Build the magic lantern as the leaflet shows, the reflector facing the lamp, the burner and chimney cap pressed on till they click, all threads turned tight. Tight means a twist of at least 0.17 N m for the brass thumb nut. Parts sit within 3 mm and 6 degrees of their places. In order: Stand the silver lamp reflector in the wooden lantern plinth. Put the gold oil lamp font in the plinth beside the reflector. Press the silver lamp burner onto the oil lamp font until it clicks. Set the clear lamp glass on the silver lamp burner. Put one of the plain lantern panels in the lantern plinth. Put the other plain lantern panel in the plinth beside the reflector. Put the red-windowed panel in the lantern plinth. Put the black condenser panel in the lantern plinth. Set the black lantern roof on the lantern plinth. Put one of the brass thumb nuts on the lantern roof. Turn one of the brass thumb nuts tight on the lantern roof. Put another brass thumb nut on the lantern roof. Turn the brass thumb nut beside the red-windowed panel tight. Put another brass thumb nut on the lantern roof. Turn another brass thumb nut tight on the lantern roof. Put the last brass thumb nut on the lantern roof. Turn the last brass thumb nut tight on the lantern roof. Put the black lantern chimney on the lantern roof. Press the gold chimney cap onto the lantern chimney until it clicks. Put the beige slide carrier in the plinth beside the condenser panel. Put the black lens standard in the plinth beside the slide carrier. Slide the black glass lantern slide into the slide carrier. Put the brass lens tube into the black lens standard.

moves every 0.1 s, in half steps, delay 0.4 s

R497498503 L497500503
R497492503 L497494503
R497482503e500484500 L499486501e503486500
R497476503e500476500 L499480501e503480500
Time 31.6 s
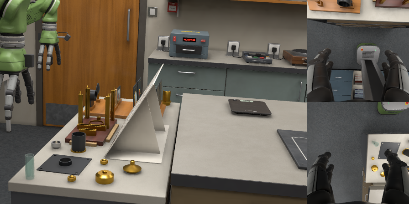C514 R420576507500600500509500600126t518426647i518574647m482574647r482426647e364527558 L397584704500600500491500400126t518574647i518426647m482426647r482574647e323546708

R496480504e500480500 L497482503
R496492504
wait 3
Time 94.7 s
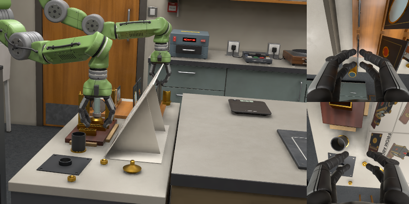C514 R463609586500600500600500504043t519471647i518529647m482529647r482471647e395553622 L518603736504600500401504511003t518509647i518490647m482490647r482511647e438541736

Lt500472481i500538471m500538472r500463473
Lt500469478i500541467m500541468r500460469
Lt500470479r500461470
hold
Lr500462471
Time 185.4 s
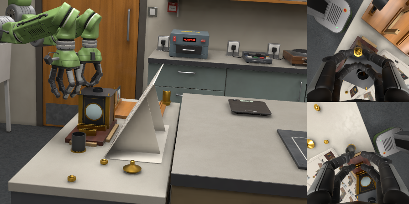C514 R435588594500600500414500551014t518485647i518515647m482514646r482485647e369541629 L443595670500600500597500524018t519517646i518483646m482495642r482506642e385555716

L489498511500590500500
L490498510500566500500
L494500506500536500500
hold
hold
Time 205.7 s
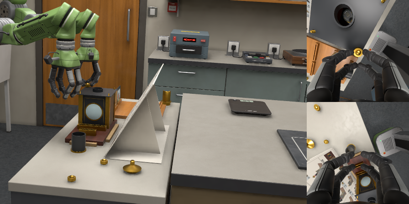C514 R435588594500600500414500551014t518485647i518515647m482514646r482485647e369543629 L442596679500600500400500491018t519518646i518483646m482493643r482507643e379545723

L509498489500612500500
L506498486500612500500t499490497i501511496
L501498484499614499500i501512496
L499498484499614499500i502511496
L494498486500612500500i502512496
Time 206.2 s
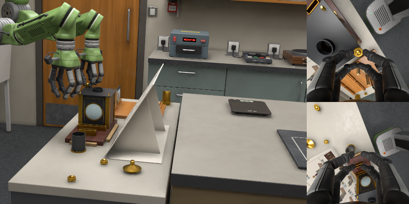C514 R435588594500600500414500551014t518485647i518515647m482514646r482485647e369543629 L446596677500600500445500584018t519518646i518483646m482493643r482507643e384548720

L492498486500612500500i502512495
L487498487500614500500i502512495
L484498490500610500500t500491496i502513495
L486498494500592500500i502512495
L489498497500568500500i502512495
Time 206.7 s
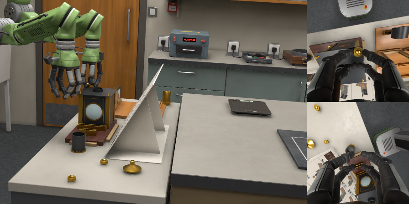C514 R435588594500600500414500551014t518485647i518515647m482514646r482485647e369543629 L446596672500600500548500588018t518517647i518483646m482493643r482507643e386551717

L493498501500536500500i502512496
L497498503500512500500i502513496
Li502513496
Lt499492497i502513495
Lt499489496i502518493m500506497r500494497
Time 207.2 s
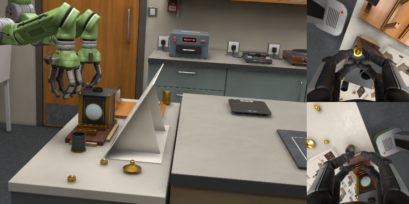C514 R435588594500600500414500551014t518485647i518515647m482514646r482485647e369543629 L443596670500600500597500523018t519517646i518482646m482493643r482507643e385554716

Lt499479490i502531484m500519489r500481489
Lt500470483i502542473m500529479r500471479
Li502542473m500529480r500471480
Lt500469483i502544473m500530480r500470480
Li502544472
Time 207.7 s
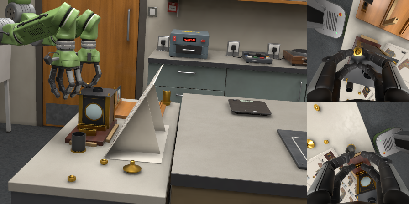C514 R435588594500600500414500551014t518485647i518515647m482514646r482485647e369543629 L443596670500600500598500521017t518516646i518483646m482494642r482505642e385554716

Lt499470483i502544472
L497498503500502500500i502544472
L496498501500516500500i502544472
L493498501500530500500i502544472
L492498503500534500500i502544472
L492498503500536500500i502544472
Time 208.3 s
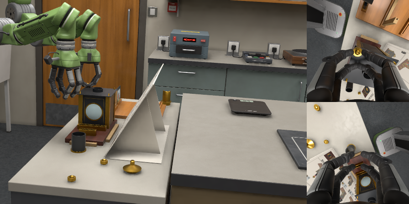C514 R435588594500600500414500551014t518485647i518515647m482514646r482485647e369543629 L443596670500600500598500521016t518515646i518483646m482495642r482505642e385554716

L492498503500536500500i502544472
L492498503500534500500i502544472
L494498503500522500500i502544472
Li502544473
Li502544472
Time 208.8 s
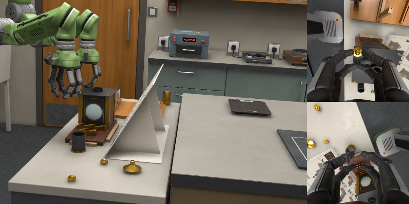C514 R435588593500600500414500551014t518485647i518515647m482514646r482485647e369543629 L442596670500600500600500490016t518515646i518483646m482495642r482505642e384555716

Li502544472
L497498503500502500500i502544472
L496498504500510500500i503544472
L493498504500520500500i503544472
L493498504500524500500i503544472
L493498504500522500500i503544472
L496498504500514500500i503544472
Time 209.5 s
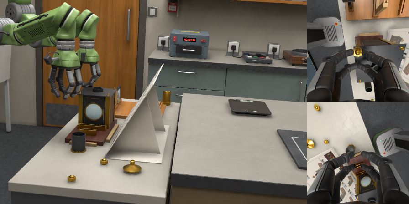C514 R435588594500600500414500551014t518485647i518515647m482514646r482485647e369543629 L441596670500600500598500480016t518515646i518483646m482495642r482505642e384555716

Li503544472
Li503544472
Li503544473
L497498503499504499500i503544473
L496498504499512499500i503544472
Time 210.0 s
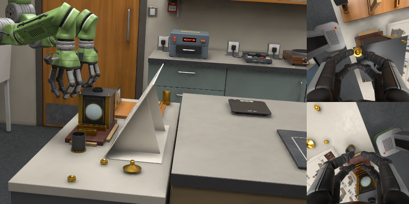C514 R435588593500600500414500551014t518485647i518515647m482514646r482485647e369543629 L441596670499600500594501465016t519515646i518483646m482495642r482505642e383556717

L494498506500520500500i503544472
L494498506500522500500i503544472
L494498506500522500500i503544472
L496498504501516499500i503544472
Li503544472
L499498504500502500500i503544472
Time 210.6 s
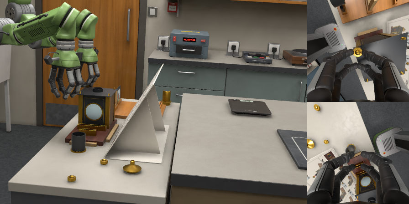C514 R435588594500600500414500551014t518485647i518515647m482514646r482485647e369543629 L440596670500600500590500456016t519515646i518483646m482495642r482505642e383557717

Li503544472
Lt499476488i503535481m500523485r500477485
Lt500492497i501513496m500509496r500491496
Lt500501500i500500501m500500501r500500501
Lt500501500i500499500m500499500r500501500
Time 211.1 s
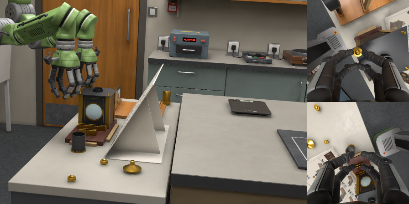C514 R435588593500600500414500551014t518485647i518515647m482514646r482485647e369543629 L440596670500600500586500449016t519515646i518483646m482495642r482505642e383557717

Lt500501499i500499499m500499499r500501499
Lt500501499i500498499m500499499r500501499
Lt500504500i500496500m500493501r500507501
Lt499505501i500496500m500489503r500511503
Li500498500m500489503r500512503
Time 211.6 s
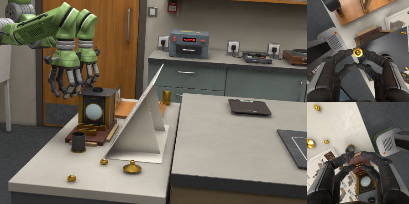C514 R435588594500600500414500551014t518485647i518515647m482514646r482485647e369543629 L440596671500600500586500448022t519518646i518480647m482493643r482507643e383557717

Lt500501501m500491503r500509503
L497498503
Lm500497501r500503501
Lr500502500
Lm500499500
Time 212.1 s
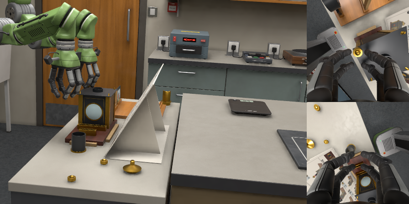C514 R435588594500600500414500551014t518485647i518515647m482514646r482485647e369543629 L440596671500600500586500448030t518523647i518477647m482481646r482519646e383557717

hold
L499496501
L499486501
L499474504t500496500i500503500m500503500r500498500
L503462508499492499500t500494500i500505500m500505500r500495500
L510450516499482499500t500494500i500505500m500505500
L524442535499466499500t500496500i500505500m500505500r500495500
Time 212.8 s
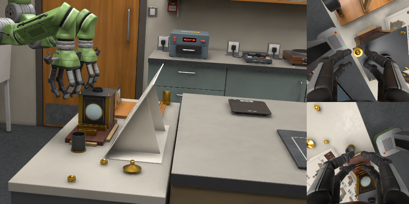C514 R435588594500600500414500551014t518485647i518515647m482514646r482485647e369543629 L440594670500600500586500448030t519523647i518477647m482477647r482523646e383556717

L539442554499450496500t500497499i500503499m500503499r500497499
L547454564497434494500t500492497i500511496m500511496r500489496
L546468567496424496500t500498499i500502499m500502499r500498499
L544482561493418496500t500496498i500506498m500507498r500494498
L538492555494418494500t500504501i500497502m500496502r500504502
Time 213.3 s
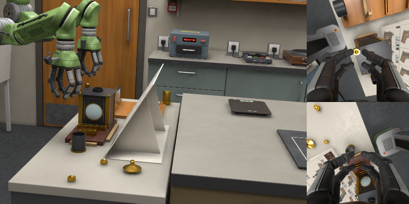C514 R435588593500600500414500551014t518485647i518515647m482514646r482485647e369543629 L445581677502600499596497471016t519515647i518483646m482484646r482517646e385547719

L532498550493418496500t500504502i500497502r500503502
L530502544492418494500
L528506543490418496500
L527508541489418494500
L527510541487418496500
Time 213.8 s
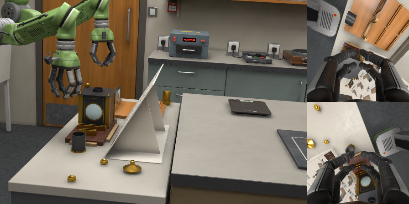C514 R435588594500600500414500551014t518485647i518515647m482514646r482485647e369543629 L458577693508600497588495547011t519514646i518487646m482487646r482514646e387543725

L525510542486418497500
L524510541486418497500
L525512540486420497500
L528514543483418497500
L528516545482418496500
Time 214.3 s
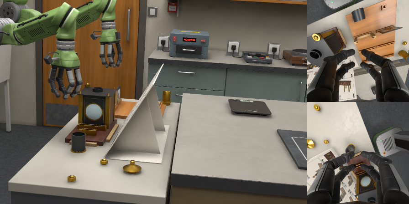C514 R435588594500600500414500551014t518485647i518515647m482514646r482485647e369543629 L466579704515599494528501596014t519515647i518485646m482485646r482514646e387543730

L530516550480420497500
L534516554479420499500
L544518564479422499500
L549518572480426500500
L548510574483438500500
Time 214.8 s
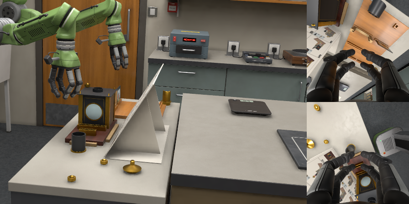C514 R435588594500600500414500551014t518485647i518515647m482514646r482485647e369543629 L474584716521597492453517586014t519515647i518485646m482485646r482514646e388544734

L544504567487454499500
L531500548492472497500
L517498528496486499500
L506496514499494499500
hold
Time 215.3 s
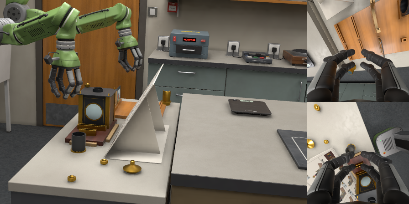C514 R436588594500600500414500551014t518485647i518515647m482514646r482485647e369543629 L488588735526596490412528538014t519515647i518485646m482485646r482514646e395542740

hold
hold
hold
hold
L499500499
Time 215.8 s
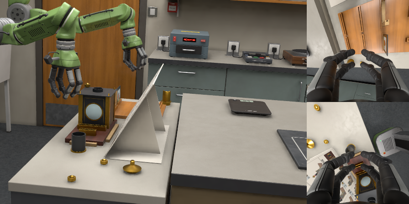C514 R435588594500600500414500551014t518485647i518515647m482514646r482485647e369543629 L490587739528596490410529531014t519515647i518485646m482485646r482514646e397541742

L497500497
hold
hold
hold
R497504500 L499504501
R499516501 L499516501
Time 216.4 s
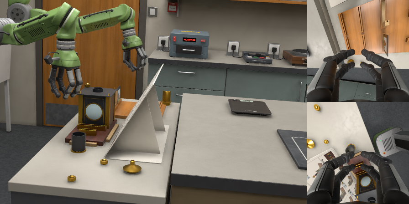C514 R435588594500600500414500551014t518485647i518515647m482514646r482485647e369543629 L490588738528596490410529531014t519515647i518485646m482485646r482514646e397541742

R499524501e501528499 L497526500
R499536501e503540500 L497534500e499512499
R497524500e503526500 L497524500e500502500
R499506499e503506500 L499506501e503500500
R497504500e501504501 L497504500e503504500
Re503504500 Le504502499
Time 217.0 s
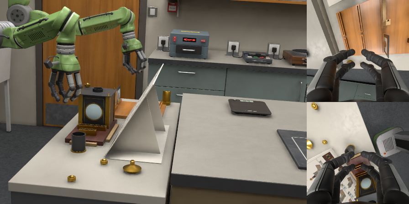C514 R435594594499600500414499551014t518485647i518515647m482514646r482485647e369549629 L490594738527596490409529531014t519515647i518485646m482485646r482514646e396544742

R497502503e503504500 L497500500e504502499
R499502501e503504500 L499502501e503504500
R497504500e501510499 L499504501e503512500
R497508500e501514499 L499510501e503518500
R499514501e501516499 L497514500e503518500
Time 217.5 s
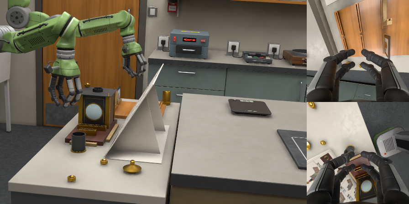C514 R435595594500600500414500551014t518485647i518515647m482514646r482485647e369550629 L490595738528596490410529531014t519515647i518485646m482485646r482514646e396544742

R499514501e503516500 L497514500e503516500
R497516500e503514500 L499516501e503510500
R497510500e503508500 Le503504500
R497504500e503504500 L497502500e503502500
R499502501e503504500 L497502500e503502500
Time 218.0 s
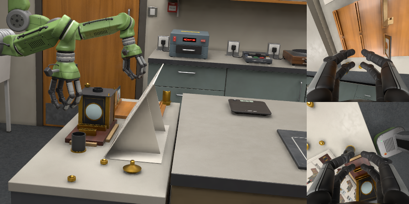C514 R435598594500600500414500550014t518485647i518515647m482514646r482485647e369554629 L490599738528596490410529531014t519515647i518485646m482485646r482514646e396549742

R499502501e501506499 L497502500e503508500
R499506501e501510499 L497506500e503514500
R497512500e503512500 L497514500e503510500
R497510500e503508500 L499510501e503504500
Re503504500 L499504501e503502500
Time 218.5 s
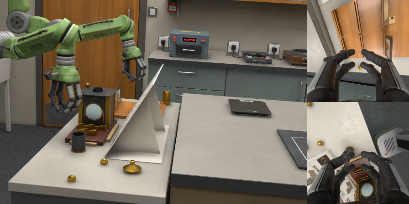C514 R435600594500600500414500551014t518485647i518515647m482514646r482485647e369555629 L490600738528596490410529531014t519515647i518485646m482485646r482514646e396550742

Le503508500
R499506501 L497504500
hold
hold
hold
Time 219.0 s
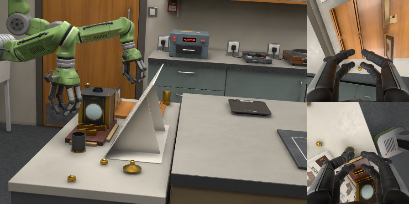C514 R435602594500600500414500550014t518485647i518515647m482514646r482485647e369558629 L490603738528596490410529531014t519515647i518485646m482485646r482514646e396552742

hold
hold
R497498500
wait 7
L501500510500498500500
L507504521500494500500
L517510540500486500500
L524520558500476503500
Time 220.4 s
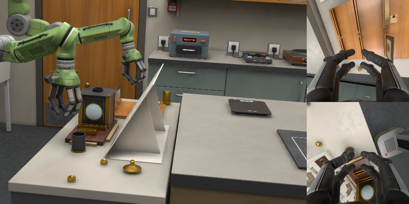C514 R435603594500600500414500551014t518485647i518515647m482514646r482485647e369558629 L490603738528596490410529531014t519515647i518485646m482485646r482514646e396553742

L531530568500458503500
L535542572501440501500
L538550572503430500500
L537552571503430497500
L531550562503448494500
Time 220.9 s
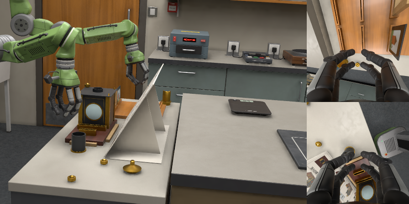C514 R435603594500600500414500551014t518485647i518515647m482514646r482485647e369558629 L496608750527596496405527512014t519515647i518485646m482485646r482514646e402552745

L525544551503468494500
L515530535501482496500
L508518520501490496500
L503508508
hold
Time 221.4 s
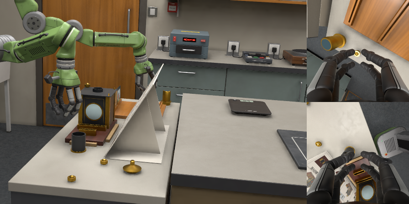C514 R435603594500600500414500551014t518485647i518515647m482514646r482485647e369558629 L506622768526596511411528464014t519515647i518485646m482485646r482514646e414549750

L497496500500500500500
hold
hold
L499508499
L497518497
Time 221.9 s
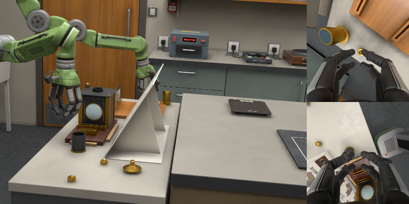C514 R435603594500600500414500551014t518485647i518515647m482514646r482485647e369558629 L507624771527596512413529460014t519515647i518485646m482485646r482514646e416549751

L499530496
L499536496
L499530499
L497520500
L496508499
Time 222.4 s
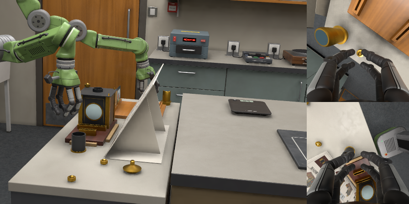C514 R435603594500600500414500551014t518485647i518515647m482514646r482485647e369558629 L508630771526596512413529460014t519515647i518485646m482485646r482514646e417550751

hold
L497504500
Lt500499500i500502500m500502500r500498500
Lt500496500i500504500m500504500r500496500
Li500505500m500504500
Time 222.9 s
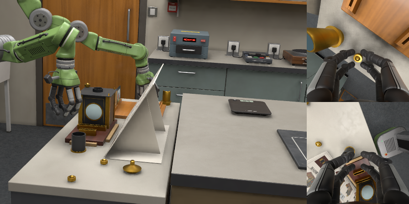C514 R435603594500600500414500551014t518485647i518515647m482514646r482485647e369558629 L507633770527596512413529460012t519513646i518485646m482485646r482514646e418550751

Lt500497501i500505500m500504500r500496501
Lt500497501i500505500m500504500r500497501
Lt500497501i500505500m500504500r500496500
Lt500497500i500505500m500505500r500495500
Lt500499499i500502499m500501499r500498499
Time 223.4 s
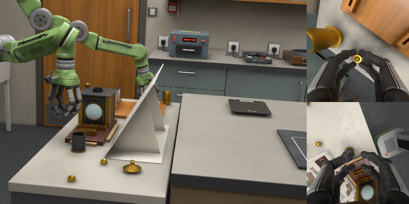C514 R435603594500600500414500551014t518485647i518515647m482514646r482485647e369558629 L508634770526596512413529460002t519508646i518490647m482489646r482510646e418550751

Lt500487494i500519490m500518491r500482491
Lt500476486i500534477m500533478r500467478
Lt500470480i500542467m500541469r500460468
hold
Lm500539470
hold
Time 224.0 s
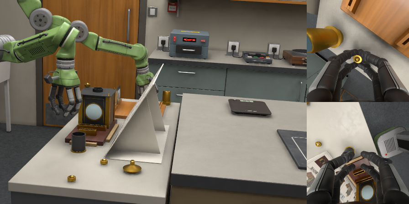C514 R435603594500600500414500551014t518485647i518515647m482514646r482485647e369558629 L508634770526596512413529460000t519504646i518494646m482494646r482505646e418550751

hold
Lr500461470
hold
L499496499
hold
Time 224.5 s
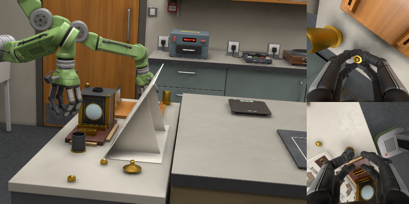C514 R435603594500600500414500551014t518485647i518515647m482514646r482485647e369558629 L508634770526596512413529460000t519503645i518494646m482495645r482504645e418551751

hold
hold
R493498493 L497486500
R487498484500504500500 L496474499
R480496472500510500500 L492464491
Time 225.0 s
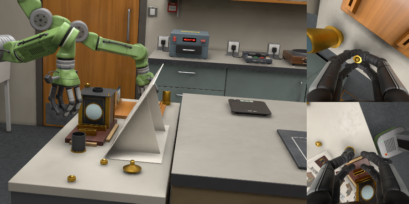C514 R435603594500600500414500551014t518485647i518515647m482514646r482485647e369558629 L508634770526596512413529460000t519503645i518494646m482495645r482504645e418550751

R472494460500514500500 L484458479
R468492453500518500500 L475448458500498500500
R469494455500518500500 L465440436
R477496466 L455436421501496501500
R486496480499504499500 L448434411
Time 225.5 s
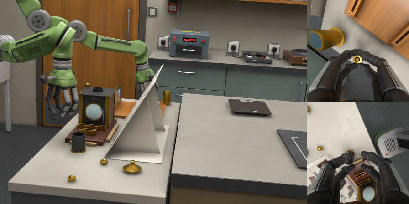C514 R432602588500600500417500556014t518485647i518515647m482514646r482485647e368558627 L506627768527596512413529460000t519503645i518494646m482495645r482504645e414551749

R492498491 L445436405499496501500
R496498499 L442442402499494501500
R499498501 L441448401500492503500e462494465
L442450399500492503500
L441454398499492501500
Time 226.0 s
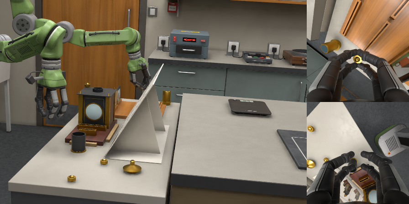C514 R427602580500600500422500563014t518485647i518515647m482514646r482485647e367558625 L494610746527595513415530457000t519503645i518494646m482495645r482504645e400551739

L438458395499490501500
L437462394500490503500e480486466
L437468394499490504500e486492463
L438472392497490503500e490496462
L439474391499490501500e490492462
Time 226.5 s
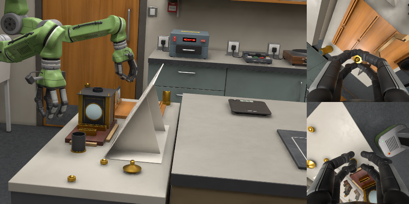C514 R427602580500600500422500563014t518485647i518515647m482514646r482485647e367557625 L478596718526595515418530451000t519503645i518494646m482495645r482504645e388548730

L439478391499492501500e493486456
L437482391499492501500
L435488390500492503500
L437492388499494501500
L439496391500496500500
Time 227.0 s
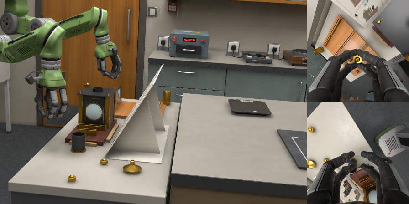C514 R427602580500600500422500563014t518485647i518515647m482514646r482485647e367557625 L462589689524596517423530444000t519503645i518494646m482495645r482504645e384546720

L441500395500496500500
L449504409
L459510428
L473512453
L485510476497500500500
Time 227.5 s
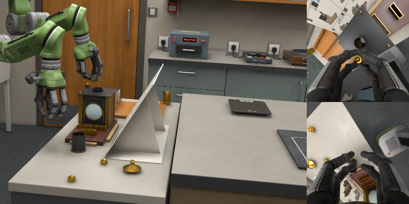C514 R427602580500600500422500563014t518485647i518515647m482514646r482485647e367558625 L445587658523595520426530440000t519503645i518494646m482495645r482504645e383539705

L493506493
L497502500
hold
hold
hold
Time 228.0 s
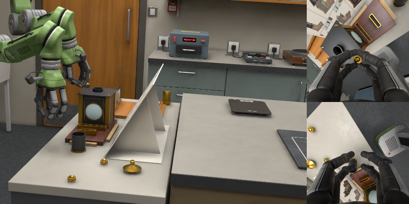C514 R427602580500600500422500563014t518485647i518515647m482514646r482485647e367557625 L439590646523595519426530440000t519503645i518494646m482495645r482504645e382538698

hold
L499498504
R499498504
hold
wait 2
L497504503
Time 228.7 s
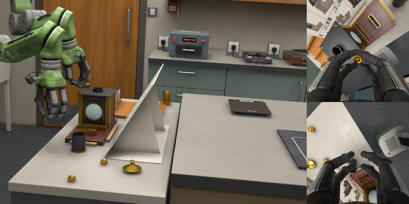C514 R427602580500600500422500563014t518485647i518515647m482514646r482485647e367558625 L439590646523596519426529439000t519503645i518494646m482495645r482504645e382538699

L499510504
L499512504501500501500e504510496
L499510501
L499506501
hold
hold
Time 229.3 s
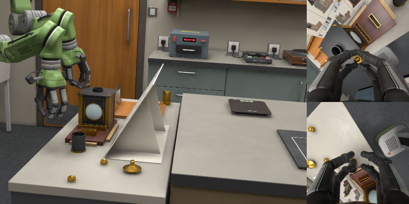C514 R427602580500600500422500563014t518485647i518515647m482514646r482485647e367558625 L439592646522596519426529440000t519503645i518494646m482495645r482504645e382539698

hold
hold
L497502503
L497506503
L497506503
L499504501
